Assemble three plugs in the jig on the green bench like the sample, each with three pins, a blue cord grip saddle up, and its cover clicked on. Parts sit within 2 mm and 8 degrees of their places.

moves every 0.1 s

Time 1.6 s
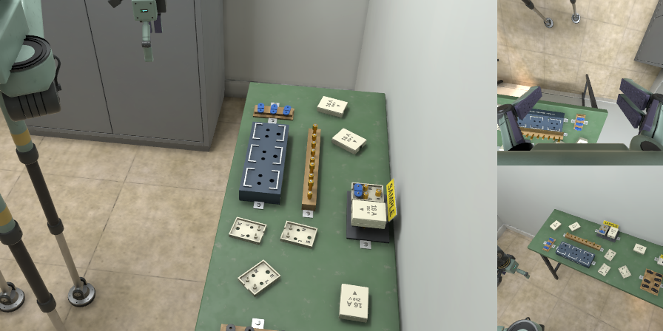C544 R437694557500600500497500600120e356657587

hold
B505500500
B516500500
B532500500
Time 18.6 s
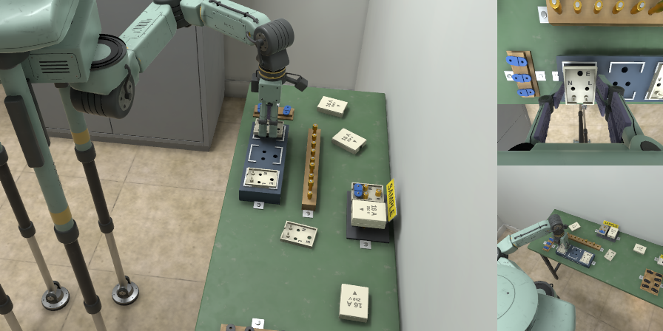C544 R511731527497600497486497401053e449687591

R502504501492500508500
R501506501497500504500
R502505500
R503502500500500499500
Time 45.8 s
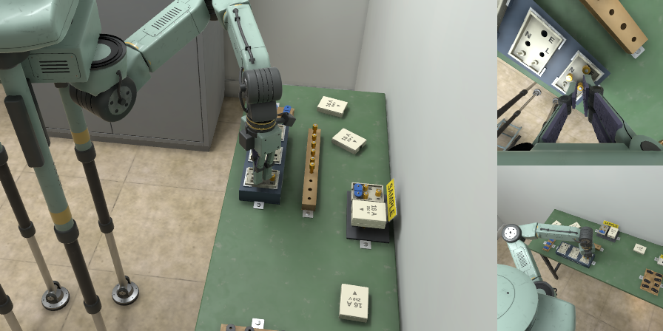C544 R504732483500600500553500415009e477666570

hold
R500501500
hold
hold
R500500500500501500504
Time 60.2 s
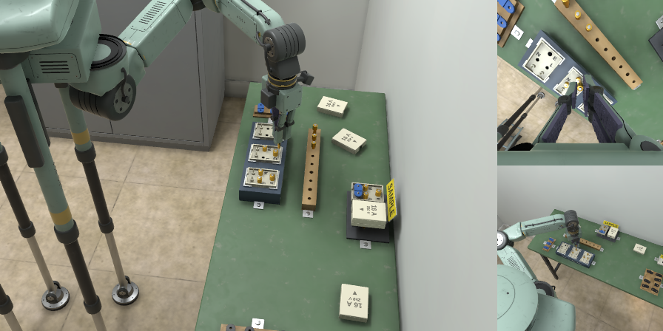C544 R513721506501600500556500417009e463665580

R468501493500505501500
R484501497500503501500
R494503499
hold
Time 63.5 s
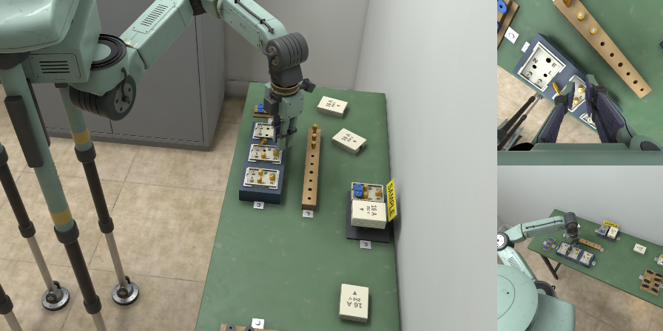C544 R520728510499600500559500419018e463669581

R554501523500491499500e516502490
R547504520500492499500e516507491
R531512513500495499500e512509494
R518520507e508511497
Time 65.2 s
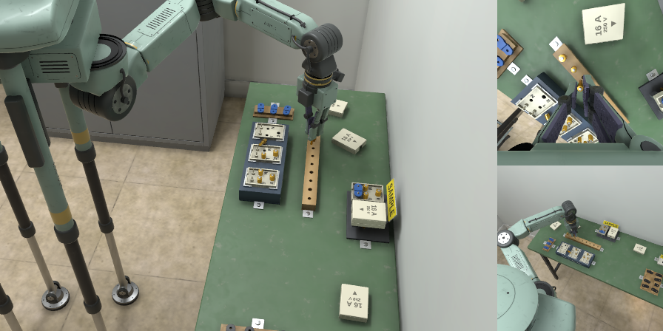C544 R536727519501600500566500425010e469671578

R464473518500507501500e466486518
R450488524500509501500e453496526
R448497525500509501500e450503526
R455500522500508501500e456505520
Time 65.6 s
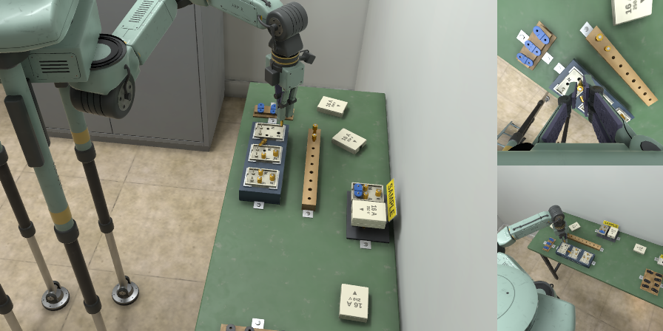C544 R516721528501600500556500417010e451668588

R471501514500505501500e471504512
R485502507500503501500
R495502502
R498503500
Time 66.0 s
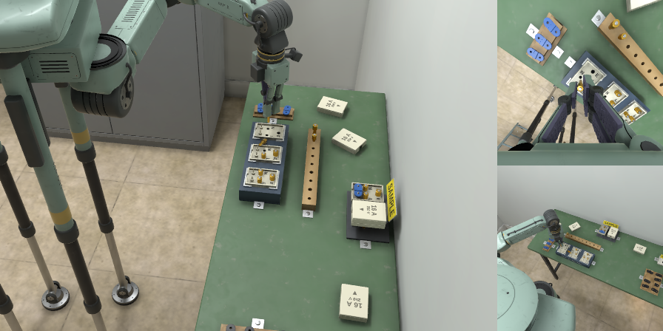C544 R510722531500600500553500415010e443670591

hold
R500501500
hold
hold
R500505500
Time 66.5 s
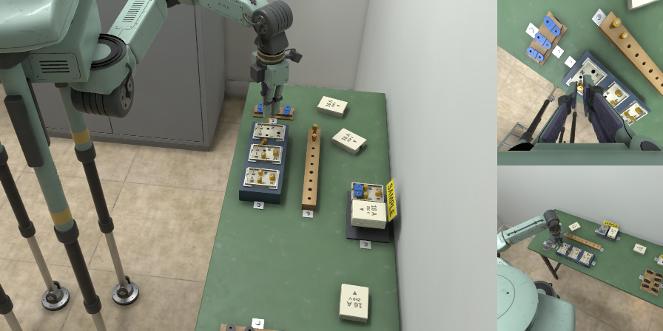C544 R510722531500600500553500415010e443670591

R500510500
R501511500
R501510500
R500511500
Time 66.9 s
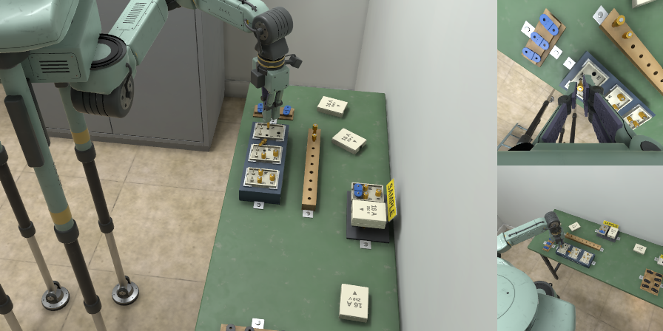C544 R510727531500600500553500415010e443673592

R500511500
R500511500e499503501
R500510500e499502501
R500508500e499502501
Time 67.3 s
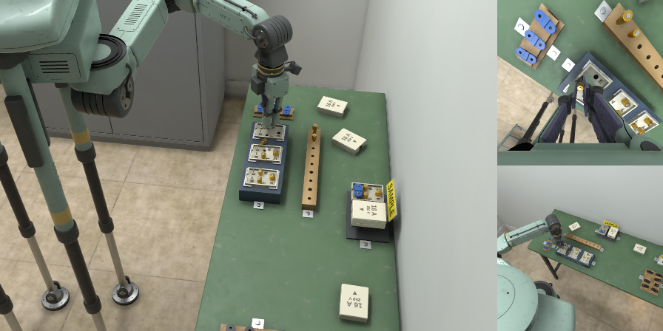C544 R510731531500600500553500415010e443674592

R500505500
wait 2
R500500500
hold
R500500500500500500504
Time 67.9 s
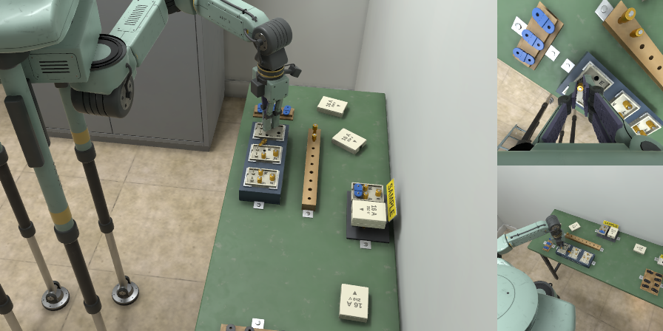C544 R510733531500600500553500415010e444675592

hold
R500499500
R501493500
R503487499500500500504
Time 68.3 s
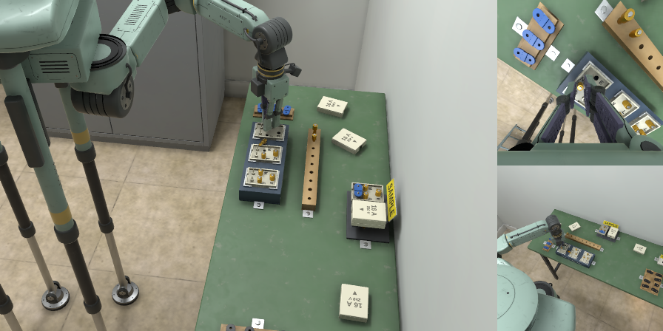C544 R510732531500600500553500415014e444674592

R512485497500498500500
R525486495500495500500
R541492491500493500500e535492484
R551498488500491500500e543494479
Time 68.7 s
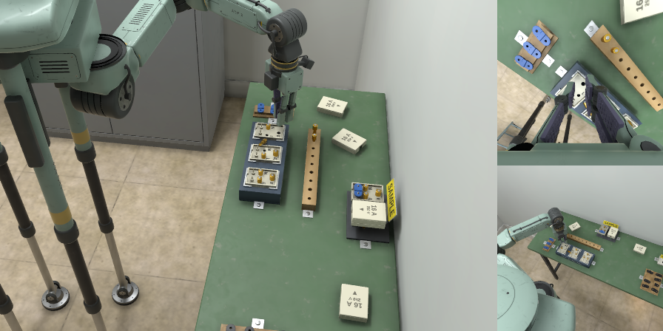C544 R521726529500600500558500419018e453672588

R550505488500491500500e540498479
R541512491500493499500
R526518495500496499500
R513522497500498499500
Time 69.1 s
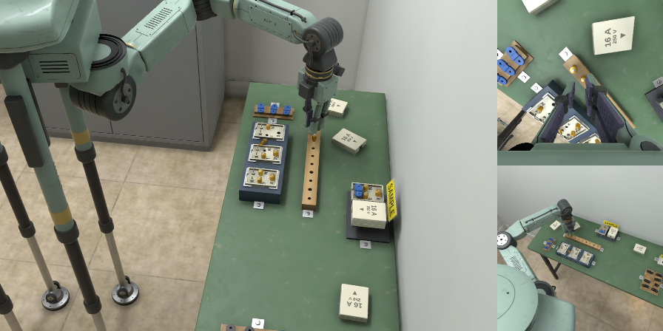C544 R538730525499600500566500425018e467673580

R505518499
R501511500500500499490
hold
hold
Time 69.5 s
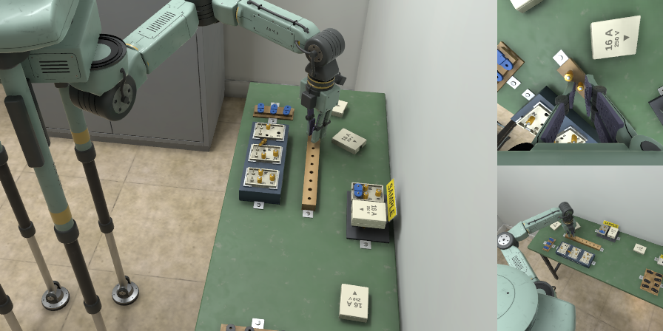C544 R539736525500600500567500425013e468676580

hold
hold
R500500500
R500500500500500500497
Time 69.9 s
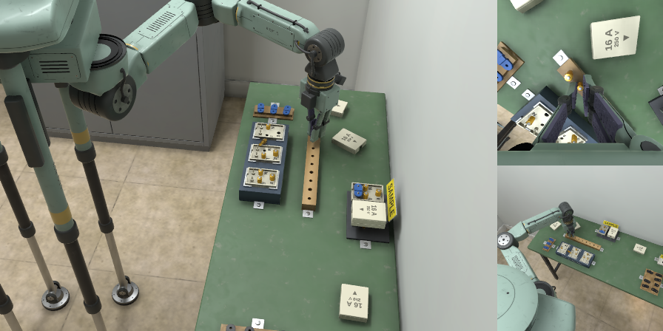C544 R539736525500600500567500425009e468676580

hold
hold
hold
hold
R500493500
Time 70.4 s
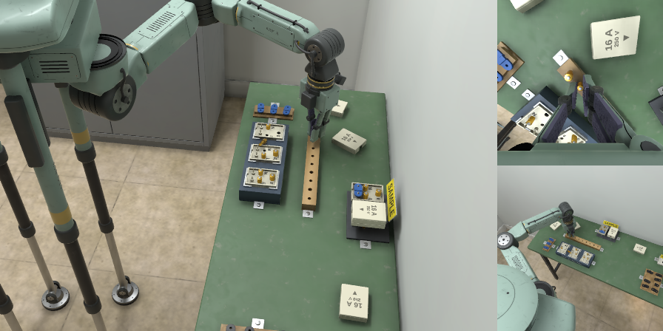C544 R539736525500600500567500425009e468676580

R499483500e499488498
R491471500500501500500e493482500
R480465500500503500500e485482505
R461473501500506500500e473487513
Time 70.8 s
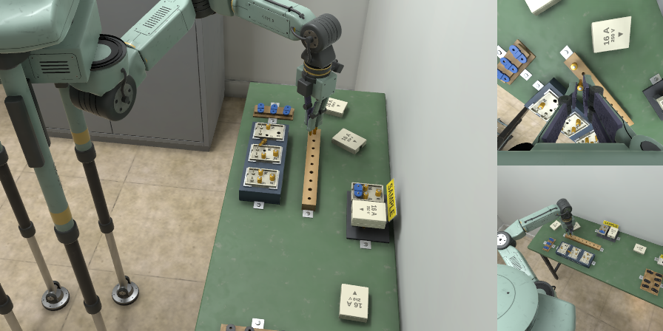C544 R535724525500600500565500424009e464670581

R447488500500509500500e464494518
R445496500500509501500e463499518
R454499501500508501500e469502514
R469501501500505501500e479502509
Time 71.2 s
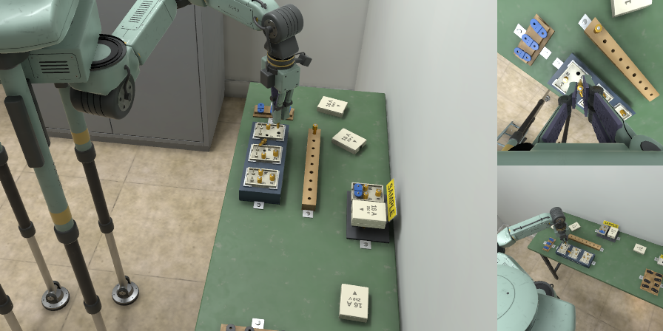C544 R514721525501600500555500417009e449668588

R484502500500503501500
R494502499
R498502500
hold
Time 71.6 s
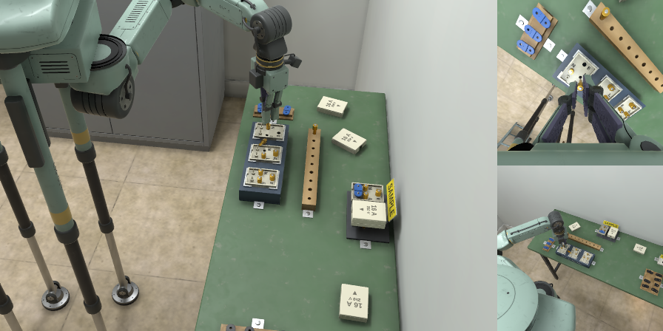C544 R509722525500600500553500415009e447669590

R500501500
hold
hold
R500505500
R500510500
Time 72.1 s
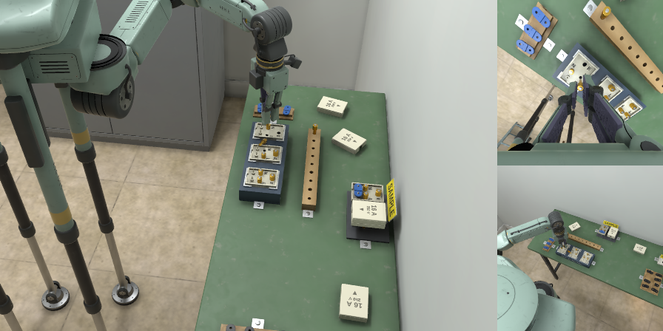C544 R509723525500600500553500415009e447670590

R500512500
R501510500
R500510500
R500512500
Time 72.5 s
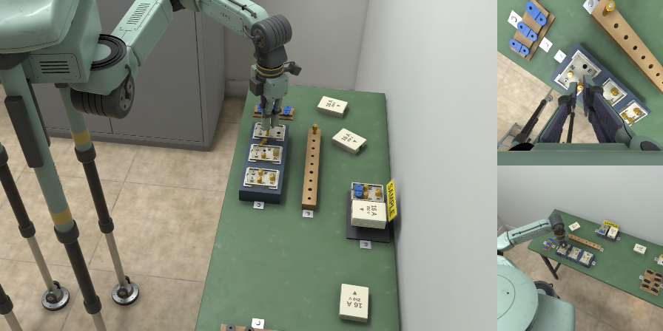C544 R509728525500600500553500415009e447672590

R500512500e500503501
R500510500
R500508500
R500505500
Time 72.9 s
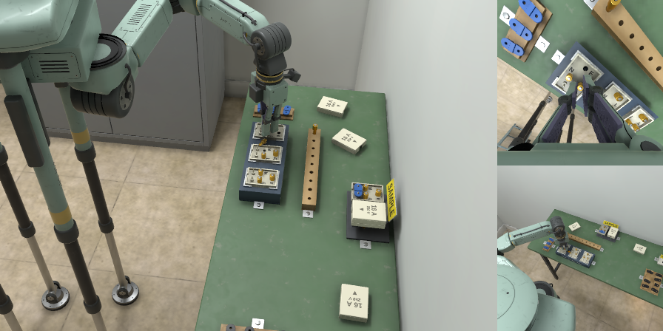C544 R509732525500600500553500415009e447674591

hold
R500501500
hold
hold
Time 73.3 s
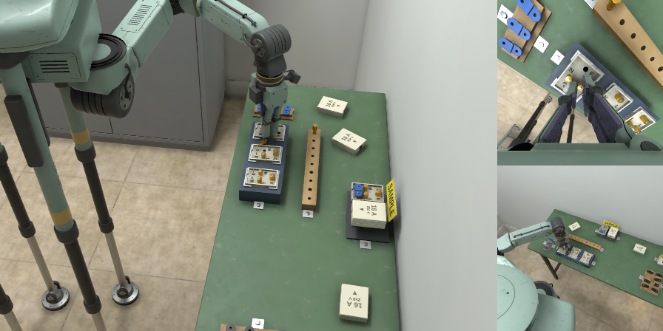C544 R509733525500600500553500415009e447675591

R500500500500500500504
hold
hold
hold
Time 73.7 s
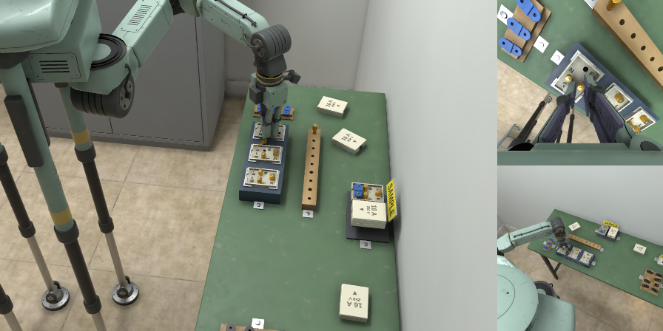C544 R509733525500600500553500415013e447675591

R500498500
R500492500
R503487500500500500506
R514485503
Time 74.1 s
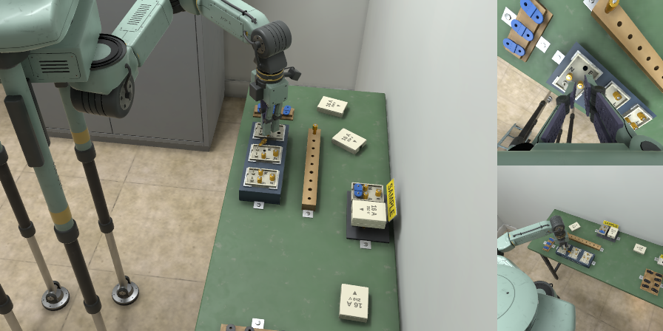C544 R510730525500600500553500415016e448673590

R527486506e514493493
R542492510e523495489
R552498512e530500486
R551502512e531504485
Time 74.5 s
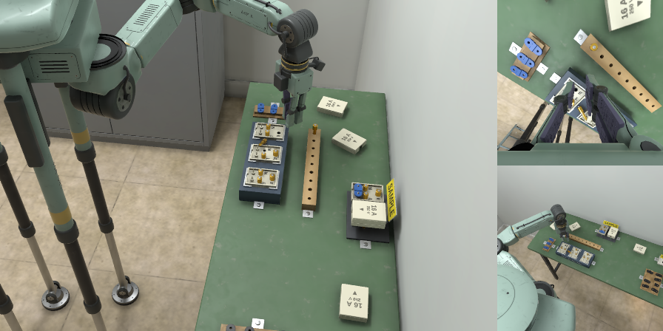C544 R527726529499600500553500415019e457672586

R544505510e525504487
R529513507
R514520503
R506517501
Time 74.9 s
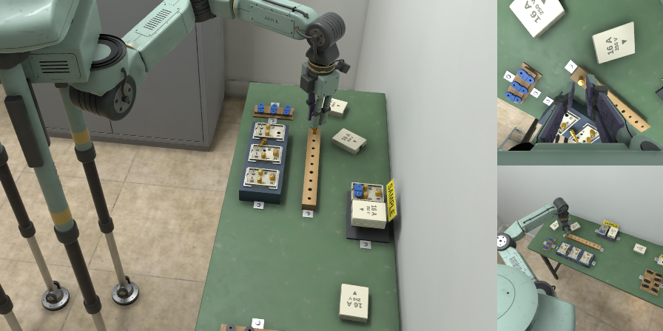C544 R540731532499600500553500415019e465675582

R501510500500500499489
R500504500
hold
hold
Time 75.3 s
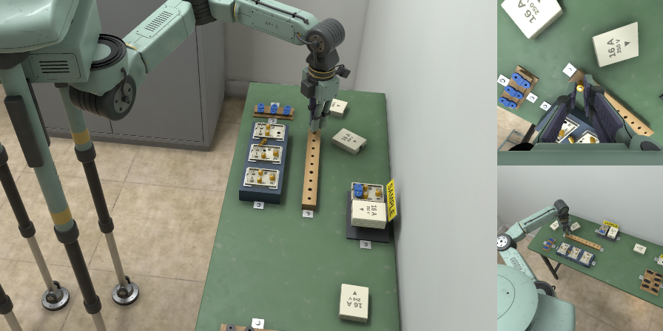C544 R540734532500600500553500415012e465677582

hold
hold
hold
hold
R500493500
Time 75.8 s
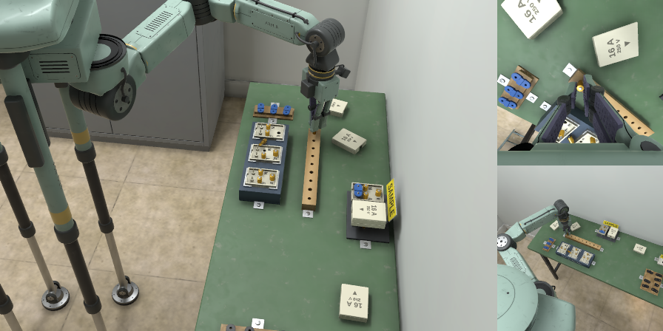C544 R540734532500600500553500415011e465677582

R499485500
R496473499e497483498
R490466498
R474472495
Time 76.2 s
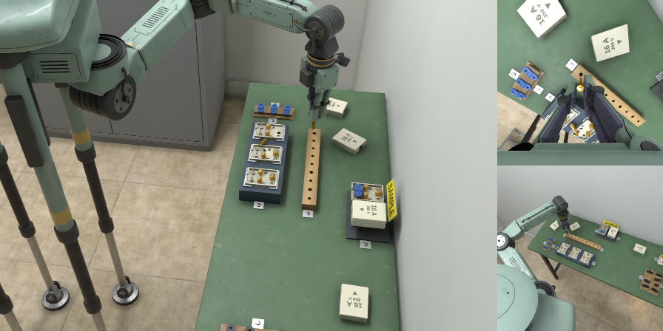C544 R538723531501600500553500415011e464671582

R459486492e475492512
R455495492e472494513
R458498492e476496510
R472501494
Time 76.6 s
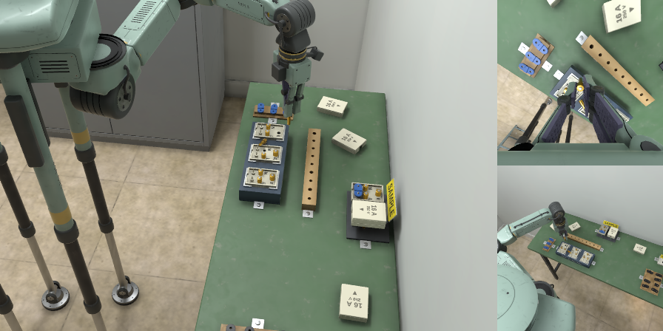C544 R521719528501600500553500415011e452668587

R486502497
R495502499
R499502500
hold
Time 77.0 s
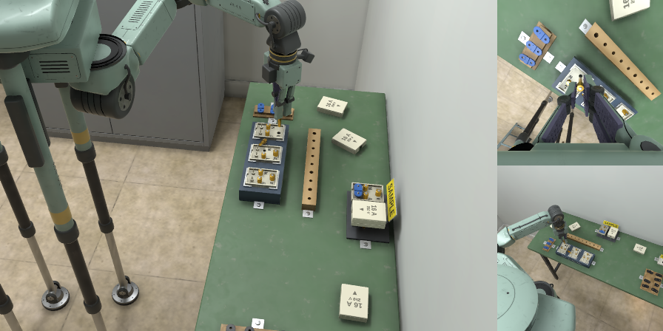C544 R517720527500600500553500415011e450669588

hold
hold
R500505500
R500511500
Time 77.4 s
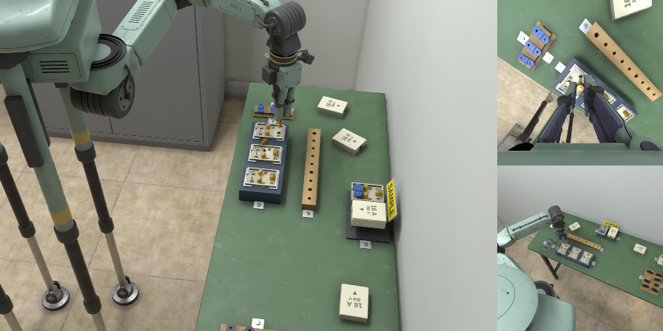C544 R517721527500600500553500415011e451669588

R500512500
R500510499
R500512499
R500515500e500504501
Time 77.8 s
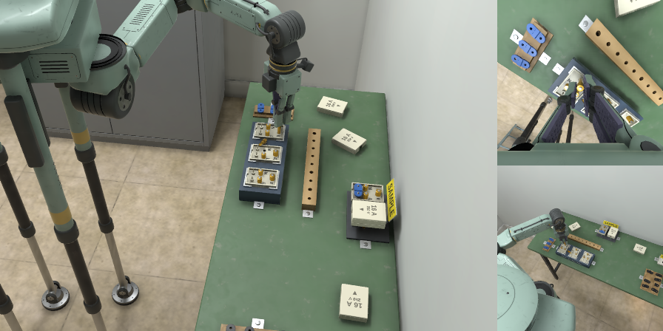C544 R517727527500600500553500415011e451672589

R500516500
R500514500
R501510500
R500506500
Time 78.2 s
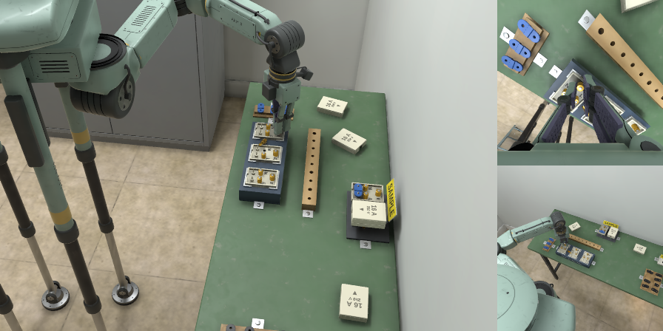C544 R517732527500600500553500415011e451675589

R500503500
hold
hold
R500500500500500500504
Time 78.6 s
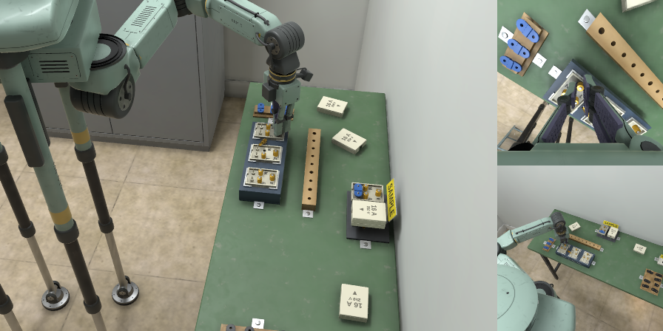C544 R517733527500600500553500415011e451675589

hold
hold
hold
R500499500
R500492500500499501500
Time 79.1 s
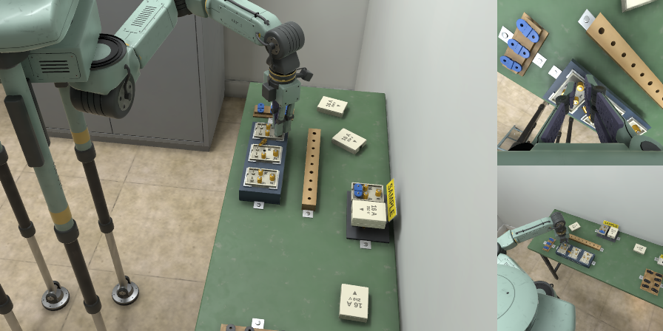C544 R517732527500600500553500415015e451675589

R498486499499497502500
R494487494495489506503e501494498
R489492490491481511500e500499500
R485496487487475514500e495508504
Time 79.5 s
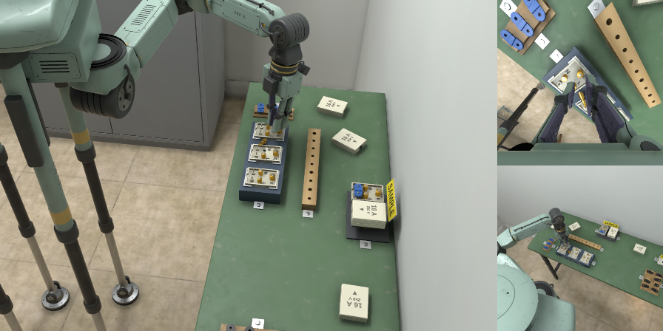C544 R514727524490599490569500428018e452673589

R484499486484472514500e489514507
R486500487485475512500
R490500490488482508500
R494502494492490504500
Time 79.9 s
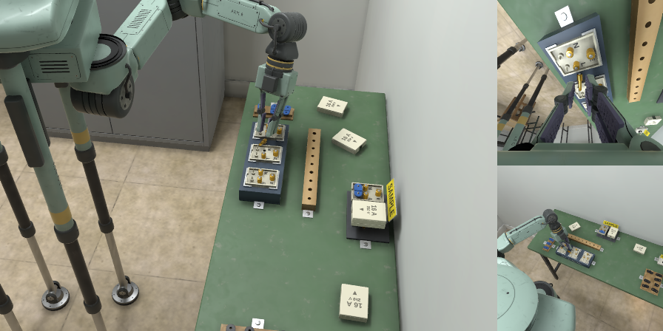C544 R508727519482592465589500454018e446680592

R498505498497495502500
R499505499499498501500
R500503500
hold
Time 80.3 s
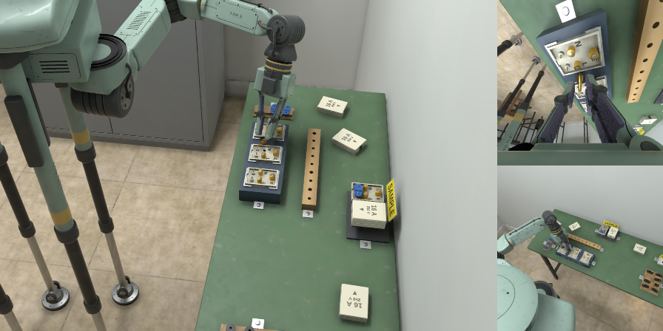C544 R508729519482591463590500457018e445682593

hold
hold
R500502499499501500496
R499504498499502500500
R499506497
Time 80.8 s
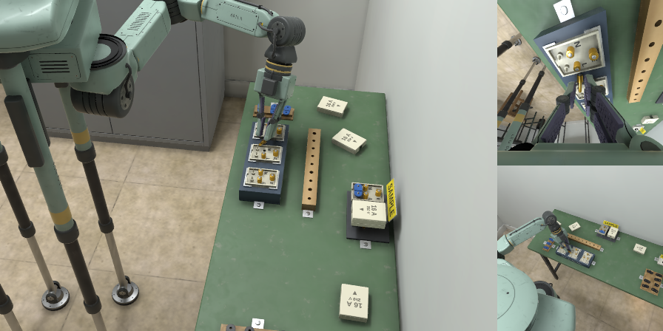C544 R508730518481591463589500455014e445683593

R498507497
R498507497e500501500
R499506498
R499504499
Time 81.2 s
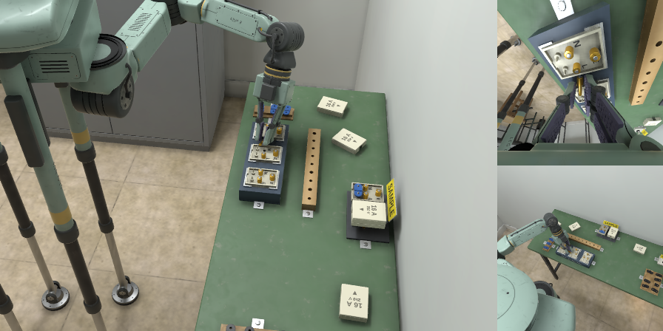C544 R507733517481591463589500455014e445684593

R499502499
R500501499
R500501500
R500501500
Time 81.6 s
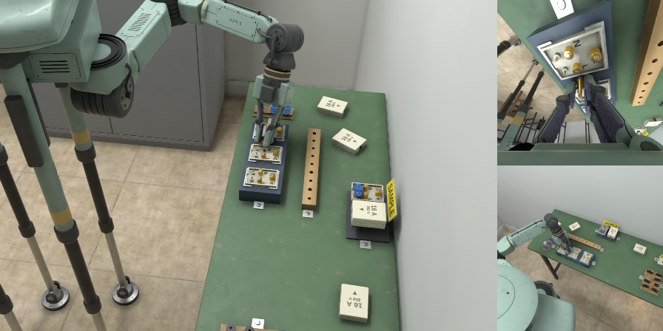C544 R507734517481591463589500455014e445684593

R500500500499500500493
hold
hold
hold
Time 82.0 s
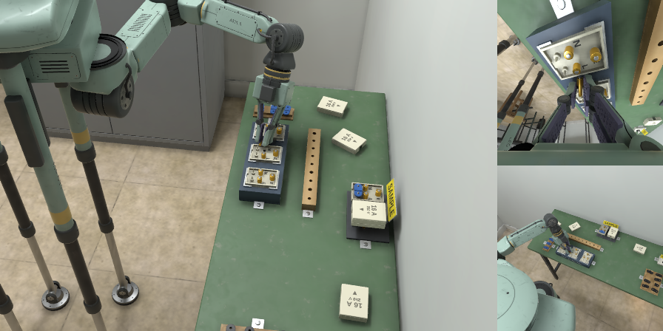C544 R507734517481591462589499455011e445685593

hold
hold
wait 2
R500492500
R500484499501501500500e501489499
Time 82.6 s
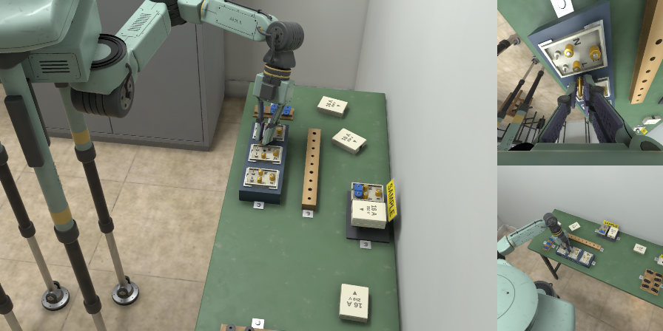C544 R507731517481591462589499455011e445685593

R500481495502502500500e507485496
R502483487502504499500e514486493
R505490468506509497500e531482485
R507496449509515494500e548477474
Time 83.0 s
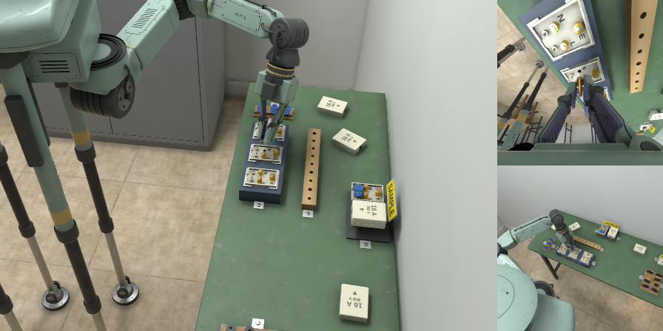C544 R508726507481594470584500446011e452678589

R508500437511518492500e559475462
R509501435511519491500e559477455
R509502436510519489500e555480449
R509506436509519489500e550483444
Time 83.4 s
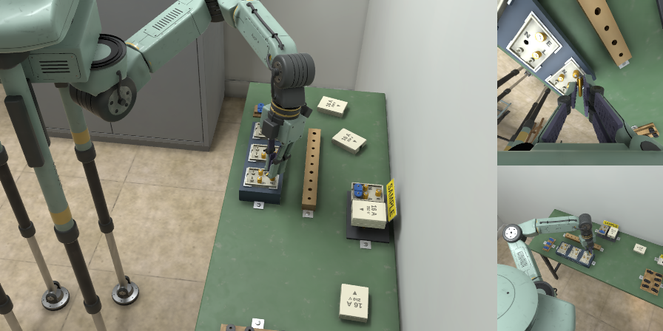C544 R512726479489599491565501424011e477667570

R509519438508518489500e545490442
R508531443506516489500e538499445
R506535458504512491500
R504532474502508494500
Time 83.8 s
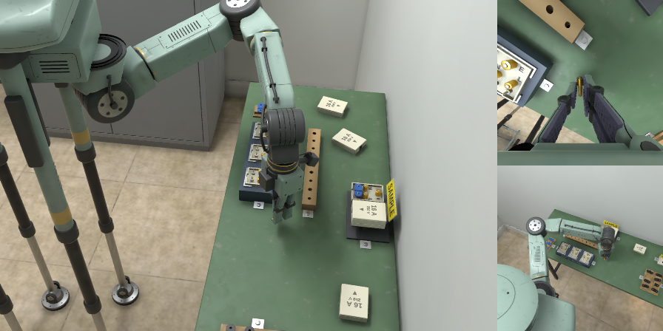C544 R514739457501600502547501412011e494666546

R503521488
R501512497500501499500
R500506500
hold
